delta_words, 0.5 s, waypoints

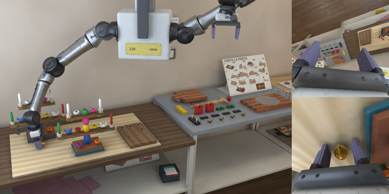R -633 1005 1688, 12 99 3, -22 0 97, 53. L 361 318 1488, 0 100 0, -99 0 12, 94. Base. Camera 1037, 0 39 92, 100 0 0

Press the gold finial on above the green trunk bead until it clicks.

R left 1 down 1 tipaway 0 close 31 L right 0 B500500500
